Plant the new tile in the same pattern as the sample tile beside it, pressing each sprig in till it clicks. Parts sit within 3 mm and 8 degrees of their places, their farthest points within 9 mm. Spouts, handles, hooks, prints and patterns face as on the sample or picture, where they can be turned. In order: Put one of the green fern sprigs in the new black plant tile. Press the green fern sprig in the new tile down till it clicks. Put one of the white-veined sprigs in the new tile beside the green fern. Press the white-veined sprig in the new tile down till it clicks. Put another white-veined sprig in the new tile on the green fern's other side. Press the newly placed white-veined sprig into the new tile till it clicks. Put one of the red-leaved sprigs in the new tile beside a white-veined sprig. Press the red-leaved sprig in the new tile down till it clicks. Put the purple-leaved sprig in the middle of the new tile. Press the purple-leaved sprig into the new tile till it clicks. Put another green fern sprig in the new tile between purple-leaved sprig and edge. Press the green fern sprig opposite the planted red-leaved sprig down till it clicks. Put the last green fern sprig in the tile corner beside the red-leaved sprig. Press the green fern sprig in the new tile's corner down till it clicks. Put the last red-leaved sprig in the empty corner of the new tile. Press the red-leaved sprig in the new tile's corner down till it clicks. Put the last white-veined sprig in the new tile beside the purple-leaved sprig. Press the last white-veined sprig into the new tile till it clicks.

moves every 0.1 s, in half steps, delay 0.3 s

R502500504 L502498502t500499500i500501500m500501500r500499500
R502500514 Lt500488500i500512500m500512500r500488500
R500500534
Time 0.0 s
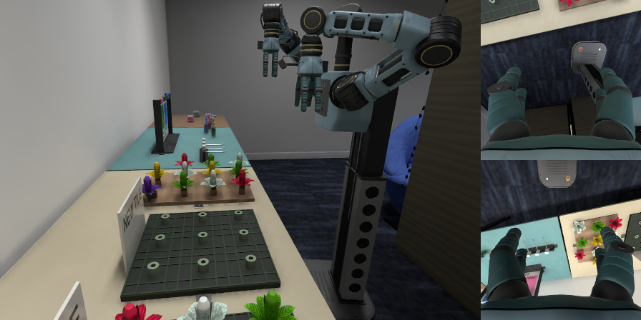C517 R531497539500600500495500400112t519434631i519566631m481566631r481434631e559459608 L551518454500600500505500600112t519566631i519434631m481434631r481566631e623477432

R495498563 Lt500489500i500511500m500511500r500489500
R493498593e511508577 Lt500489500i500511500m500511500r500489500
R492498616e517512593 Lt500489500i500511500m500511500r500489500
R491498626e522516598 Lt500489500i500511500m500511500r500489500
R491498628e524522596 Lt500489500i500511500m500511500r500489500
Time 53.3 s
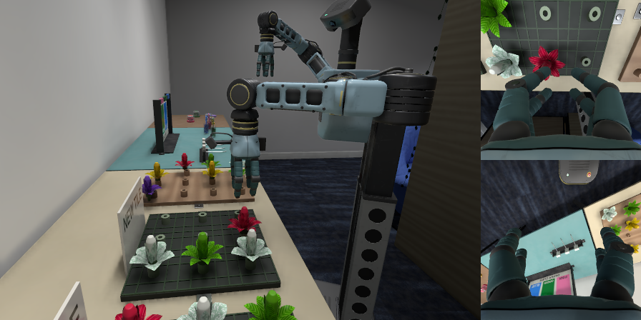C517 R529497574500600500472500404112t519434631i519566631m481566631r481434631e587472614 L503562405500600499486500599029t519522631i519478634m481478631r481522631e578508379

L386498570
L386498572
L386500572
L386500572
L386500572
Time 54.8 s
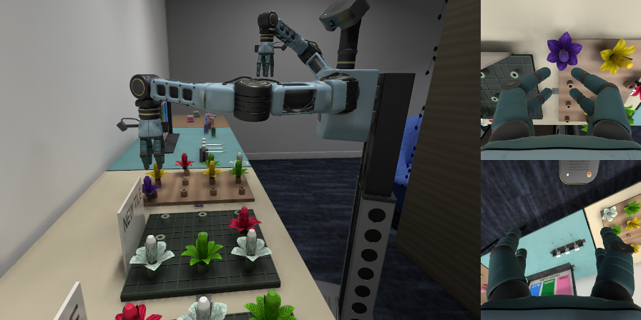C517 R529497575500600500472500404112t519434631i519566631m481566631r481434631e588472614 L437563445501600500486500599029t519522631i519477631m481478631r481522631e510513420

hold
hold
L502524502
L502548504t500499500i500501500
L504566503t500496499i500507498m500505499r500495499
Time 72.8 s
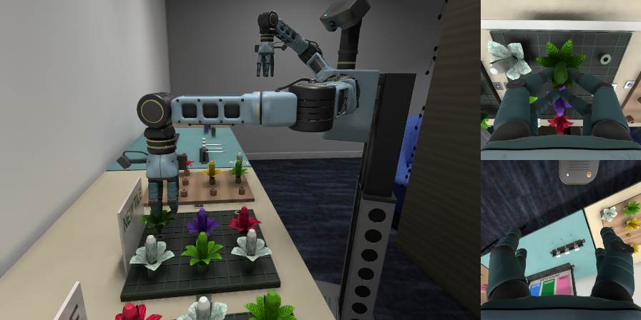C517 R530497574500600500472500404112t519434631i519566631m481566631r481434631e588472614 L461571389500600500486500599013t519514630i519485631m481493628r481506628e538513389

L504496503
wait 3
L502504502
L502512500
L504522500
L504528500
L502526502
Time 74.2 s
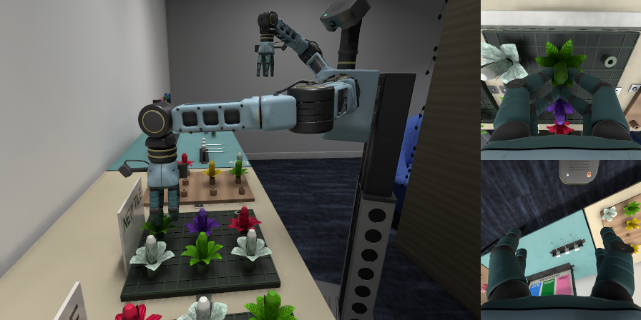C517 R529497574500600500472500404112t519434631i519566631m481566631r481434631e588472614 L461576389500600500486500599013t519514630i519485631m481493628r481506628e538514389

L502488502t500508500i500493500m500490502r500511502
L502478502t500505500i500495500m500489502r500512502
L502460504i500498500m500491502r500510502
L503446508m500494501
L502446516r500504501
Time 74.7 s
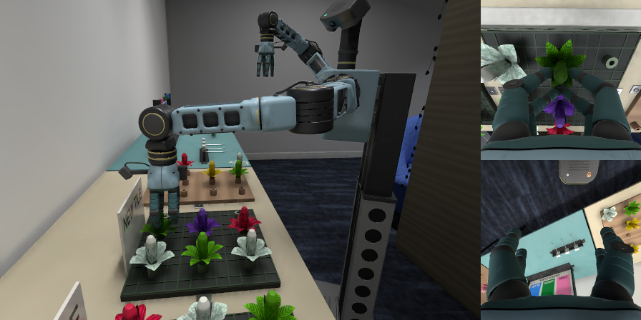C517 R530497574500600500472500404112t519434631i519566631m481566631r481434631e588472614 L461577389500600500486500599024t519520631i519480631m481488629r481511629e538514389

L499456524
L498476531
L498494531
L498508520
L501516512
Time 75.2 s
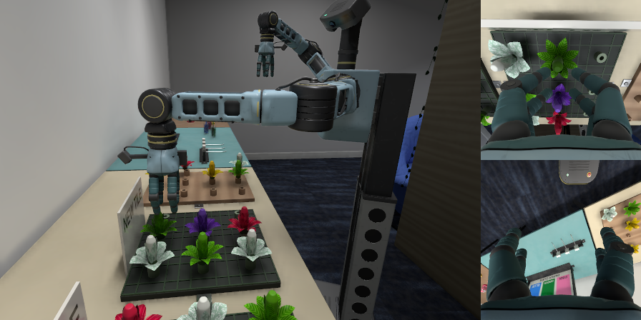C517 R530497574500600500472500404112t519434631i519566631m481566631r481434631e588472614 L461568391499600500486500599029t519523631i519477631m481479631r481522631e538513389

L502520504
L504524502e496498500
L504524502
L502530502
L502532502
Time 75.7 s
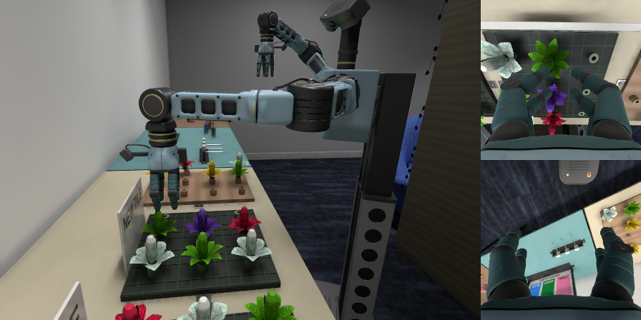C517 R529497574500600500472500404112t519434631i519566631m481566631r481434631e588472614 L460569394500600500486500599029t519523631i519478631m481478631r481522631e537513389

L502532502i500500502
Li500500503
L502530500
Li500501504
hold
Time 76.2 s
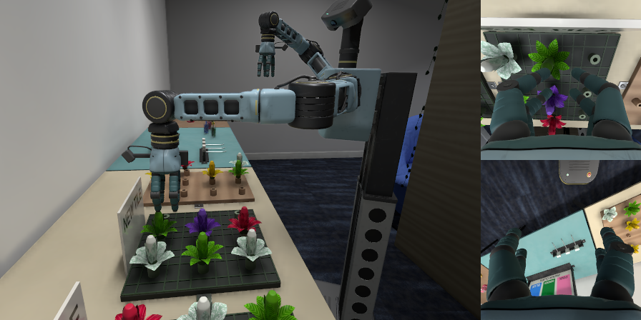C517 R530497575500600500472500404112t519434631i519566631m481566631r481434631e588471614 L461570395498600498485502599030t519523631i519477629m481478631r481522631e537512389

Li500501505
hold
L502518500i500501505
L502496500
L507470511i500501504
L520442534
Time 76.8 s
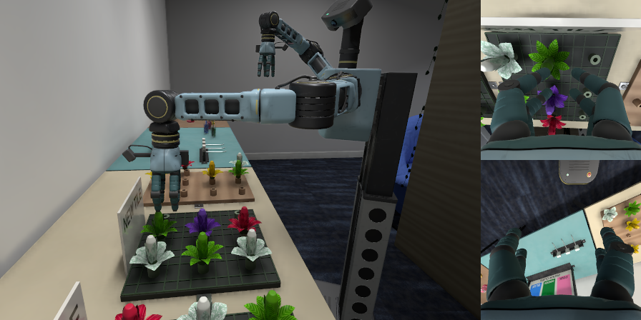C517 R531497575500600500472500404112t519434631i519566631m481566631r481434631e588472614 L461570395497600497485503599030t519523631i519477630m481478631r481522631e537512389

L536432566i500501500
L554444598i500500498
L565466619i500500497
L566486629
L564496631
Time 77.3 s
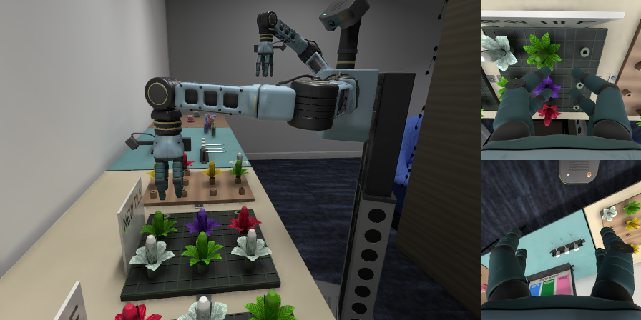C517 R529497574500600501472501404112t519434631i519566631m481566631r481434631e588472614 L463562401499600499486501599029t519523631i519478634m481478631r481522631e539511388

L564500629
L566500629
L568500631
L568498633
Re498500498 L568500633e455498528
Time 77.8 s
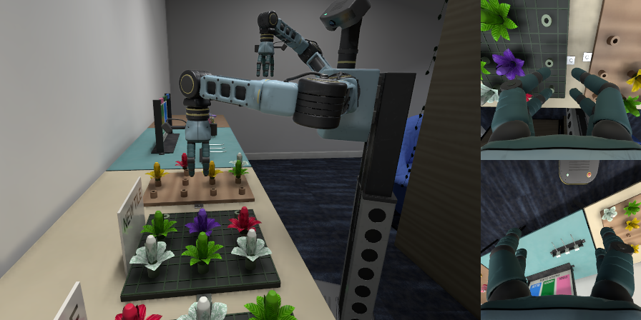C517 R529497574500600500472500404112t519434631i519566631m481566631r481434631e588471614 L476559427499600499486501599029t519523631i519478631m481478631r481522631e542511387

L568500633
L566500631
L566500631
L566500631
L566504629e423502578
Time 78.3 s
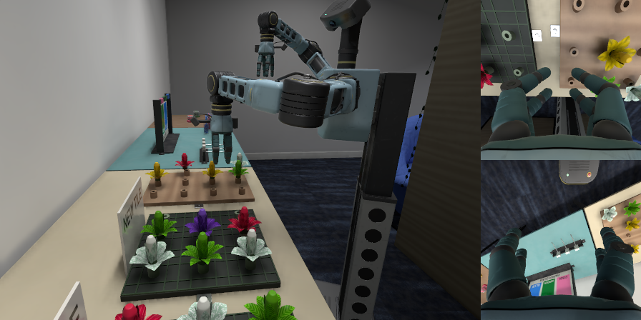C517 R530497574500600500472500404112t519434631i519566631m481566631r481434631e588472614 L489559454499600499486501599029t518523631i519478631m481478631r481522631e535511391

L565510625e427500581
L555520606
L541530576
L525530543
L512520519
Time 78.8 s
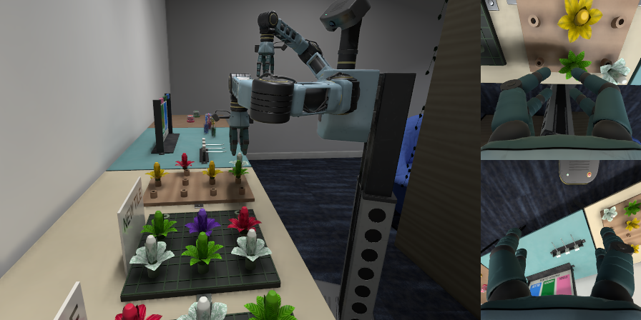C517 R530497575500600500472500404112t519434631i519566631m481566631r481434631e588472614 L502561480500600499486501599029t519523631i519478631m481478631r481522631e520511404

hold
L502502500
hold
hold
hold
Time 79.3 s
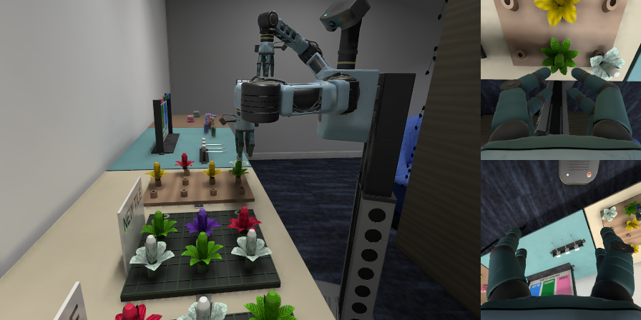C517 R530497575500600500472500404112t519434631i519566631m481566631r481434631e588472614 L506565488500600500486500599029t519523631i519478631m481478631r481522631e515513412

hold
L502500498
hold
hold
L502500498
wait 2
L502522498
L502546498i500501500r500499500
L502562498t500497499i500506498m500504499r500494498
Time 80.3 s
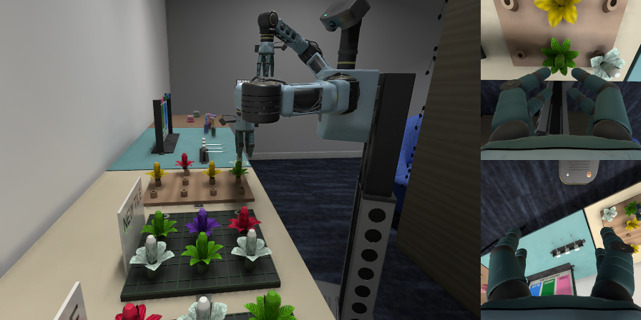C517 R530497575500600500472500404112t519434631i519566631m481566631r481434631e588472614 L506565487500600500486500599029t519523631i519478631m481478631r481522631e515513411

L502562498t500496500i500505500m500503501r500495500
L502546498t500495500i500503500m500503500r500497500
L504528500t500497500i500505499m500505499r500495499
L504512500t500497500i500504500m500504500r500497500
Lt500496501r500496501
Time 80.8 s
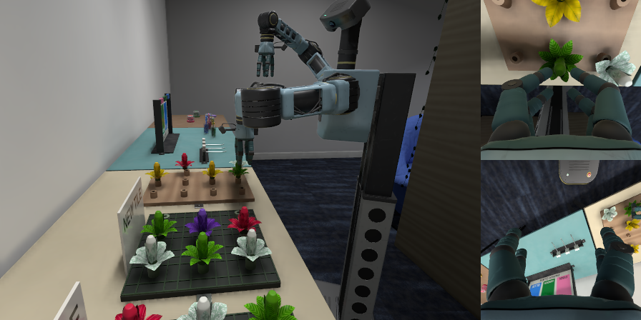C517 R530497575500600500472500404112t519434631i519566631m481566631r481434631e588472614 L506573487500600500486500599023t519520630i519481630m481480630r481519630e515516411

Lt500501501i500498501m500503501
Lt500502500m500504500r500496500
Lt500499499i500501500m500502500r500499500
Lt500494498i500506498m500503498r500495498
Lt500491497i500511496m500507496r500491496
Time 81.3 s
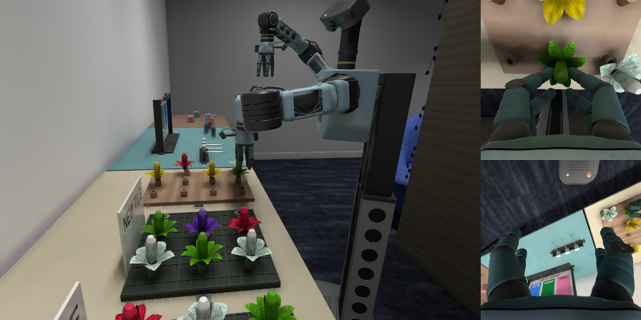C517 R530497575500600500472500404112t519434631i519566631m481566631r481434631e588472614 L506577487500600500486500599017t518516632i519484631m481485631r481514631e515518411

L502498500t501500500i500502500m500501500r500499500
L502492500t500498499i500507498m500504499r500497499
L502472500t500495498i500512496m500507498r500494498
L502446500t500492497i500513495m500509497r500491496
L502412496
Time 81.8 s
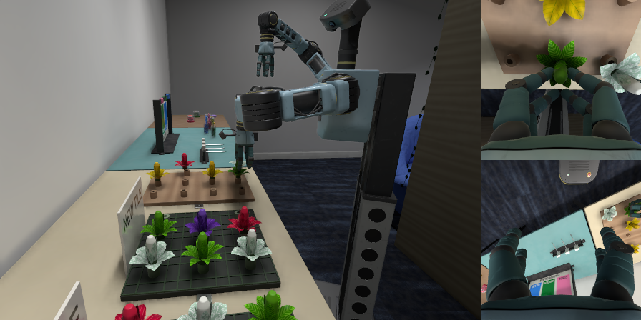C517 R530497575500600500472500404112t519434631i519566631m481566631r481434631e588472614 L506577487500600500486500599015t519515630i519484631m481491629r481507629e515518411

L501390488
L501386462
L504398433
L504428399
L505458376
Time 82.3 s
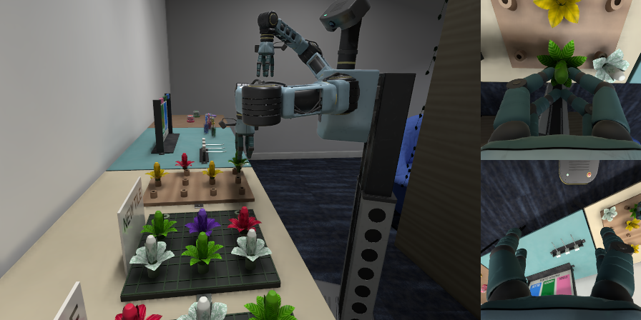C517 R530497575500600500472500404112t519434631i519566631m481566631r481434631e588472614 L506565487500600500486500599013t519515630i519486631m481494629r481506629e515514411

L504482365
L505494360
L505498360
L505498360
L505502360
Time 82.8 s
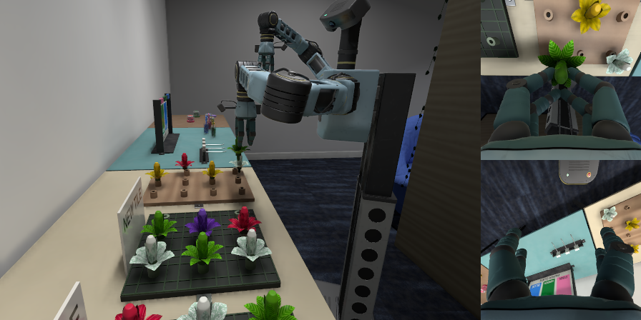C517 R530497575500600500472500404112t519434631i519566631m481566631r481434631e588472614 L506551467500600501486499599013t519515630i519486630m481494629r481506629e529509395

L503508361e622502459
L504524367e615506472
L504546379
L505576409
L505594439
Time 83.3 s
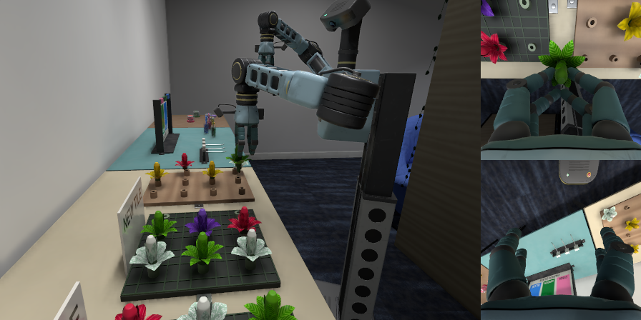C517 R530497574500600500472500404112t519434631i519566631m481566631r481434631e588472614 L506551439500600501486499599012t519514630i519486630m481494629r481506629e556509381

L504588469
L502570486
L503540496
hold
hold
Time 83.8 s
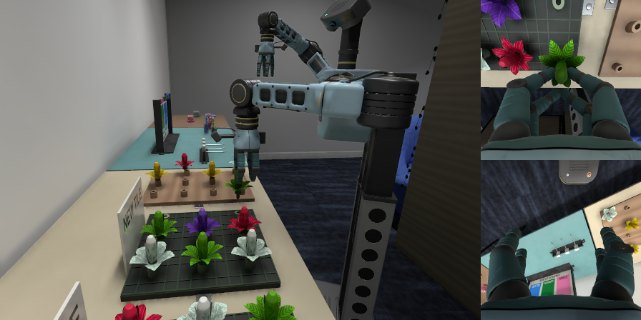C517 R530497574500600500472500404112t519434631i519566631m481566631r481434631e588472614 L507566421500600500486500599012t519514630i519486630m481494629r481506629e570509379

hold
hold
L502500500i501512495
L502506500
L504514498i501512495
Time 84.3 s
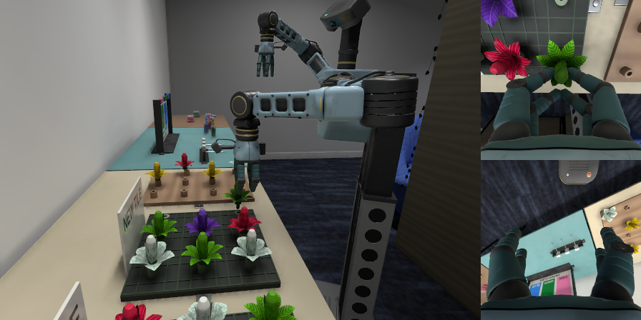C517 R530497574500600500472500404112t519434631i519566631m481566631r481434631e588472614 L507571420500600500486500599013t519515630i519486631m481494629r481506629e571509379

L504522498t499493498i501513495
L504528500i501513495
L502526500i501512495
L502522502t500494498i501509497m500505498r500495498
L502514502t500498499i500503499m500502499r500498499
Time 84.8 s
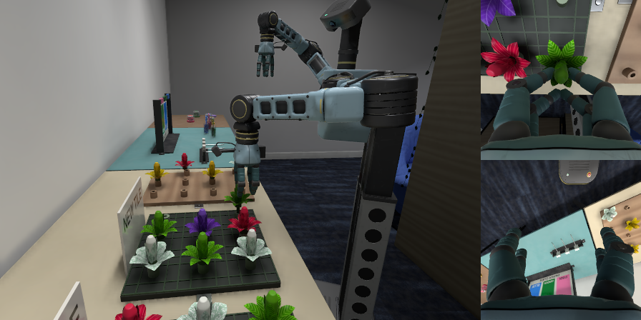C517 R530497574500600500472500404112t519434631i519566631m481566631r481434631e588472614 L507573420500600500486500599014t519515630i519486631m481494629r481506629e571509379

L502508502t500501500i500499500m500499500r500501500
Lt500503500i500497500m500497500r500503500
Lt500505500i500495500m500495500r500505500
Lt500508500i500493500m500488501r500512501
Lt500504501i500495500m500488502r500512502
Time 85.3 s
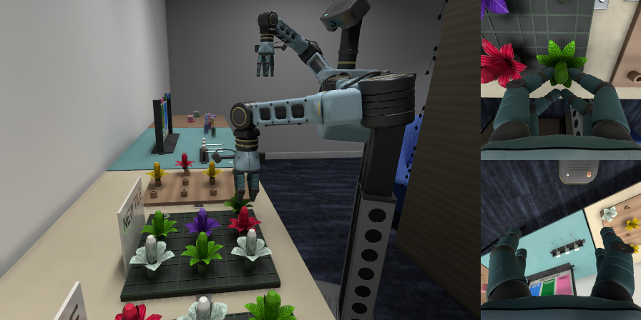C517 R530497574500600500472500404112t519434631i519566631m481566631r481434631e588472614 L507577420500600500486500599016t518516630i519484631m481492629r481507629e570509379

Lr500510502
Lm500495501r500506501
Lm500497501
L502494500
L502488500r500501500
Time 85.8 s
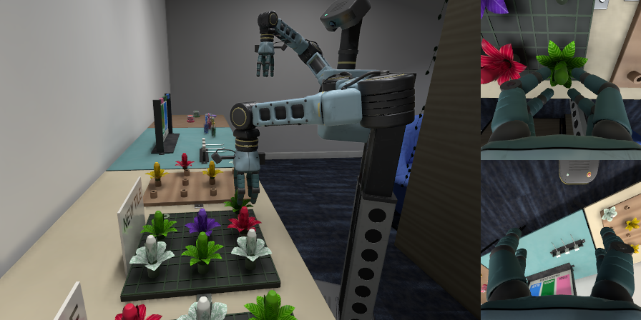C517 R529497574500600500472500404112t519434631i519566631m481566631r481434631e588472614 L507577420500600500486500599029t518523631i519478631m481480630r481520631e570509379

L502480502m500499500e500510500
L502462504
L501446506
L500446514
L499458524
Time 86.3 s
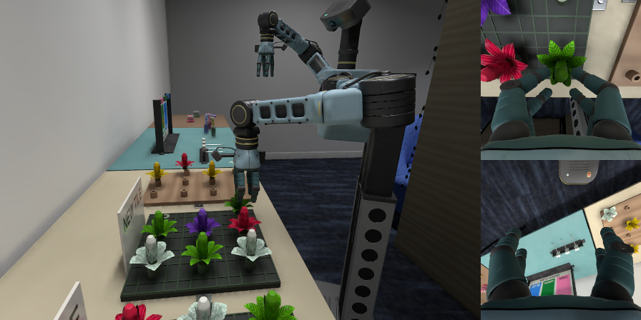C517 R530497574500600500472500404112t519434631i519566631m481566631r481434631e588472614 L507575420500600500486500599029t518522631i519477631m481478631r481522631e570509379

L498478531
L497494529
L498508520
L501518510
L502520504
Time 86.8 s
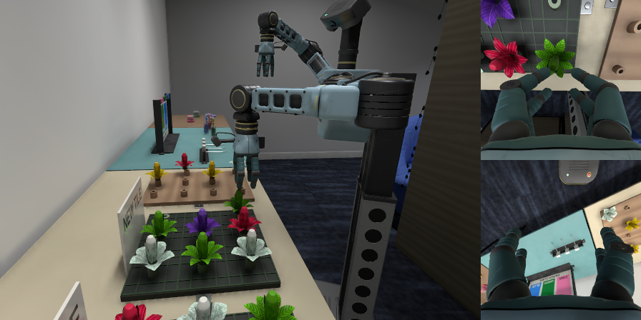C517 R530497574500600500472500404112t519434631i519566631m481566631r481434631e588472614 L506567424500600500486500599029t518522631i519477631m481478631r481522631e569510379

L504522500
L504522502
L502526502
L502528502i500499502
L502528500
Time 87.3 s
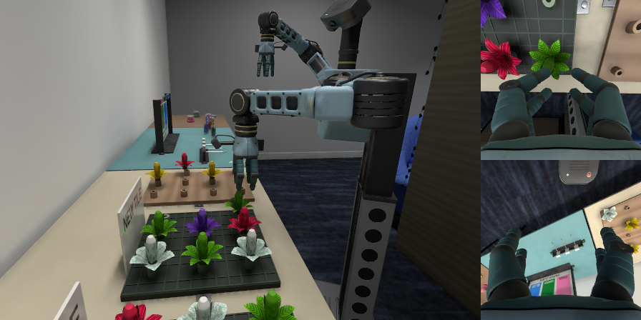C517 R530497575500600500472500404112t519434631i519566631m481566631r481434631e588472614 L506569426499600499486501599028t518522631i519478630m481478631r481522631e567510379

Li500499504
hold
Li500499505
Li500499506
Li500498506
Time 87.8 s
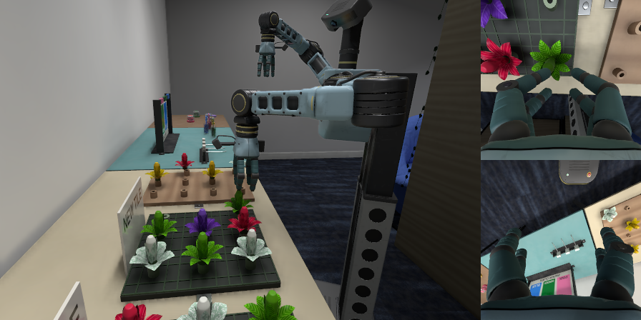C517 R530497575500600500472500404112t519434631i519566631m481566631r481434631e588472614 L506570426498600497485503599028t518522631i519478628m481478631r481522631e566509379

Li500498506
L500516502
L500494502
L493470513i500497505
L480444533
L461434563i500499500
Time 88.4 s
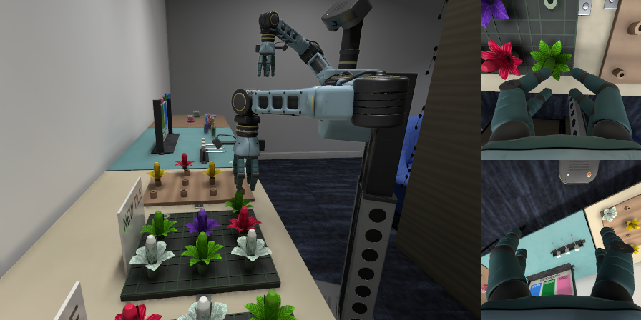C517 R530497575500600500472500404112t519434631i519566631m481566631r481434631e588472614 L506570426497600496485503599028t518522631i519478631m481478631r481522631e566509379

L446448591i500501497
L435472611i500502496
L427490617
L426498620
L428500619e375502580
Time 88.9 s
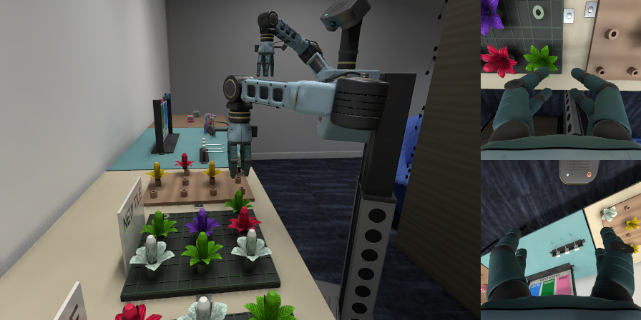C517 R530497574500600500472500404112t519434631i519566631m481566631r481434631e588472614 L501561434500600500486500599030t518522631i519476634m481478631r481522631e555510381

L430500619e384500588
L430498619e397498595
L428498619e406500604
L426498620e413498613
L426500620e424498618
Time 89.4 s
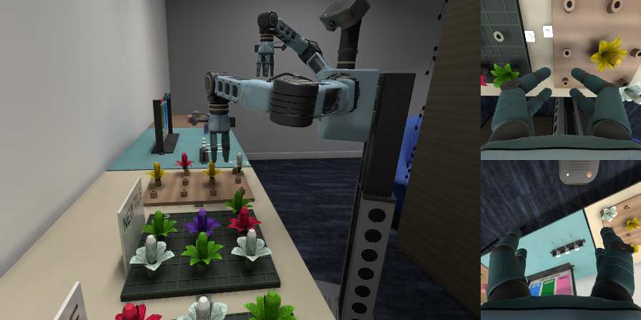C517 R529497574500600500472501404112t519434631i519566631m481566631r481434631e588471614 L485560458501600500486501599029t518522631i519478631m481478631r481522631e528511396

L425500618e438498624
L427500617e449496627
L427500617
L429504615
L431510611
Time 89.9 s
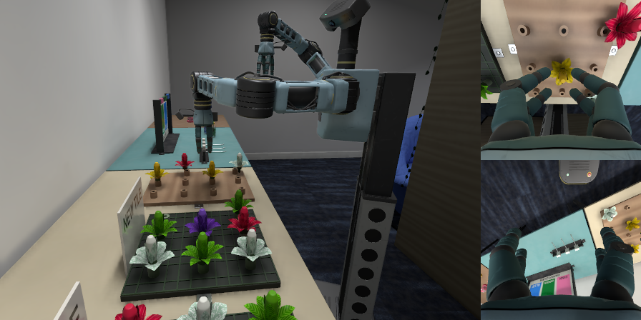C517 R529497575500600500472500404112t519434631i519566631m481566631r481434631e588472614 L470560483501600500486501599029t518522631i519478631m481478631r481522631e511511419

L442520592
L459530563
L478532533
L489522511
hold
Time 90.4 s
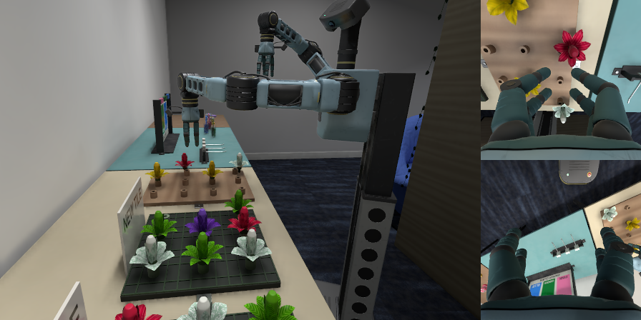C517 R530497575500600500472500404112t519434631i519566631m481566631r481434631e588472614 L455561507502600500486501599029t518522631i519478631m481478631r481522631e504510448

hold
hold
hold
hold
hold
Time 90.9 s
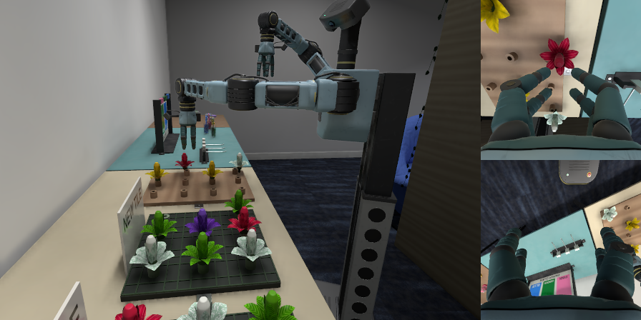C517 R530497575500600500472500404112t519434631i519566631m481566631r481434631e588472614 L452565511500600500486500599029t518522631i519478631m481478631r481522631e505512455

hold
L503498496
hold
hold
hold
L503524496
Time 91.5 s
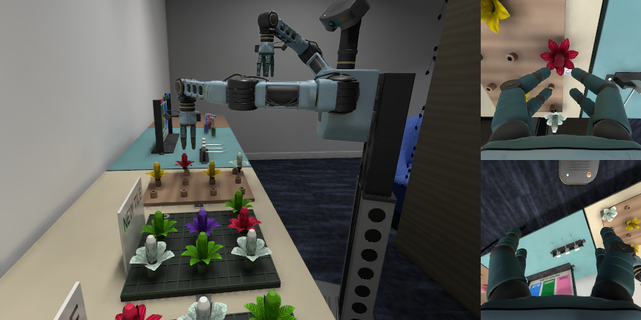C517 R530497575500600500472500404112t519434631i519566631m481566631r481434631e588472614 L452565511500600500486500599029t518522631i519478631m481478631r481522631e505512455

L503548494t500499500
L503568494t500495499i500506499m500506499r500495499
L502566496t500494500i500505500m500505500r500496500
L504550498t500495500i500510500m500510500r500489500
L504528498t500495500i500504500m500504500r500496500
L504512498t500495500i500504500m500505500r500496500
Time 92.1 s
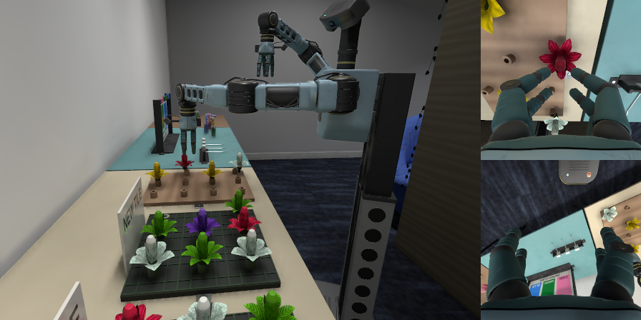C517 R530497575500600500472500404112t519434631i519566631m481566631r481434631e588472614 L452571510500600500486500599026t518521631i519478631m481478631r481522631e505514455

Lt500498499m500501499
L502502498t500496498i500508497m500506498r500494498
Lt500494497i500513495m500510496r500490496
Lt500492497i500514494m500511496r500489495
Li500514495
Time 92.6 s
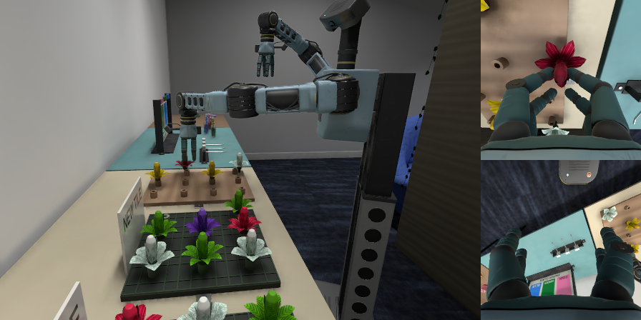C517 R530497575500600500472500404112t519434631i519566631m481566631r481434631e588472614 L452578510500600500486500599015t518515631i519484631m481487631r481514631e505517455

Lr500495498
hold
L502484498
L502460498
L502426498
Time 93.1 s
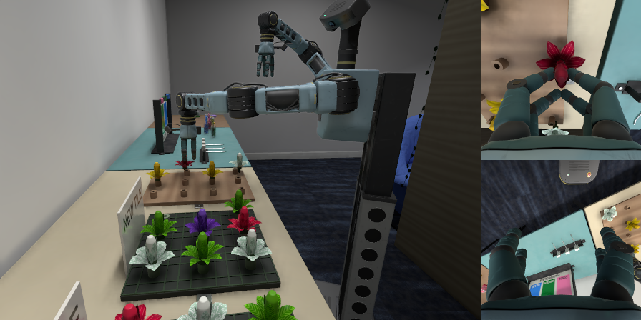C517 R530497575500600500472500404112t519434631i519566631m481566631r481434631e588472614 L452578510500600500486500599012t518515630i519486630m481494628r481507628e505517455

L503394494
L507378473
L509382442
L509410406
L510444378
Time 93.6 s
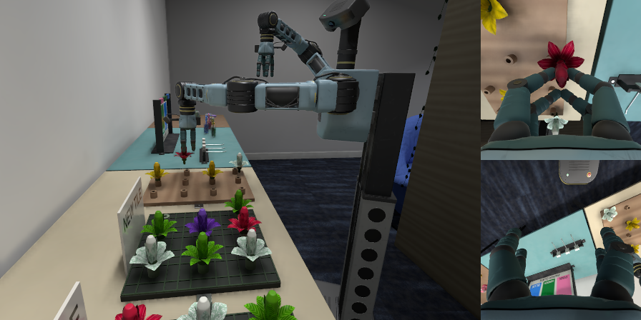C517 R530497575500600500472500404112t519434631i519566631m481566631r481434631e588472614 L452566510500600500486500599012t518514630i519487630m481494628r481507628e505513454

L511474360
L512490351
L512496349
L512498351
L512500351
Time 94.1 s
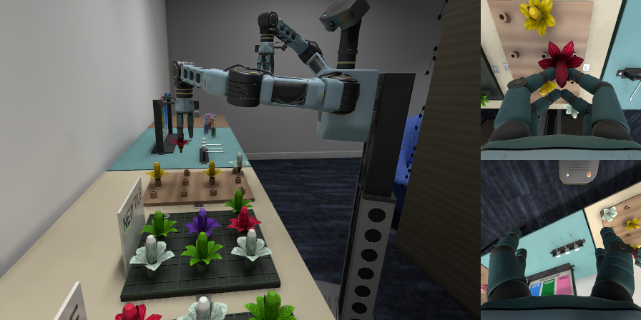C517 R530497575500600500472500404112t519434631i519566631m481566631r481434631e588472614 L453551489499600500486500599011t518514630i519487630m481494628r481507628e505506436

L512500351
L512500351
L514500351
L515500353
L513500353
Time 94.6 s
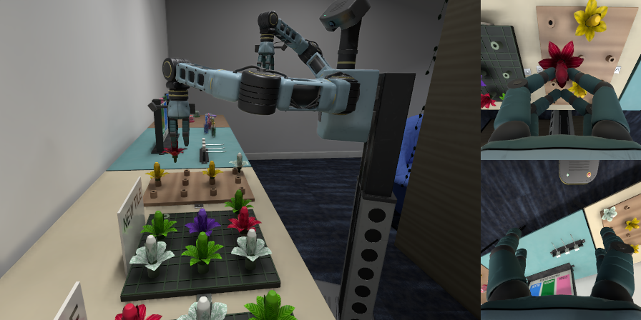C517 R530497575500600500472500404112t519434631i519566631m481566631r481434631e588472614 L455551459499600501486499599011t518514630i519487630m481494628r481507628e514508413

L513510357
L512526362
L512552380
L507582410
L506594447
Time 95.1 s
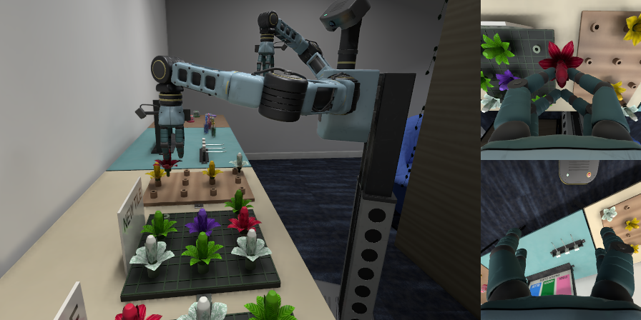C517 R530497574500600500472500404112t519434631i519566631m481566631r481434631e588472614 L457552428500600501486499599011t518514630i519487630m481494628r481507628e525509398

L505586475
L505560491
L504532500
hold
hold
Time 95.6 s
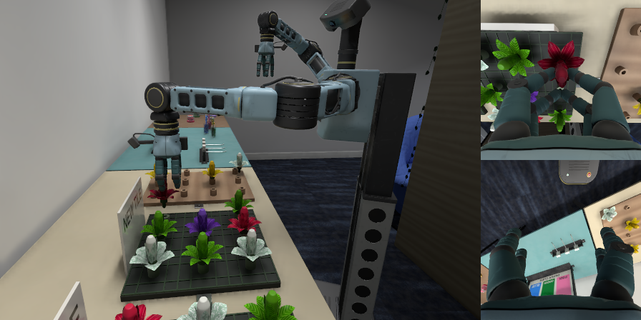C517 R529497574500600500472500404112t519434631i519566631m481566631r481434631e588472614 L458568413500600500486500599012t518515630i519487631m481494628r481507628e532512393

hold
hold
hold
hold
L503496506
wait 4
